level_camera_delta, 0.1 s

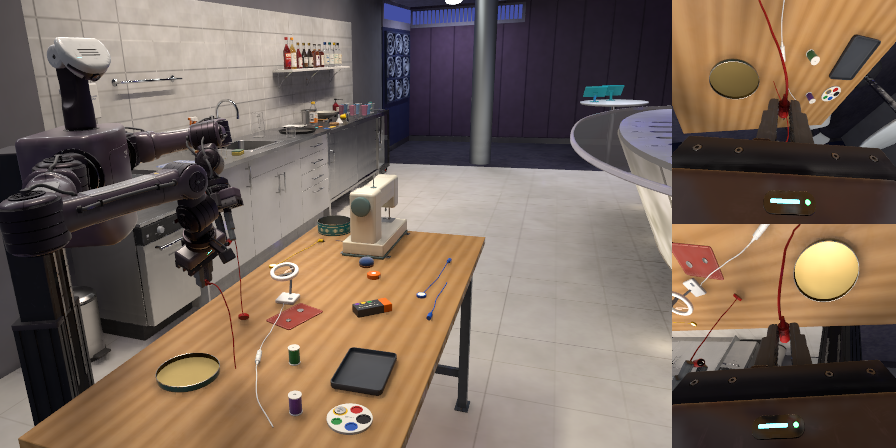R -320 472 1157, -13 88 45, -57 30 -76, 13. L -297 433 1345, 23 89 -40, 95 -30 -12, 13. Base. Camera 1531, -1 29 96, 100 3 0

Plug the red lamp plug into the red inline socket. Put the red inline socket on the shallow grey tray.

R533468526505509496487 L518475504501494494487 B500500500
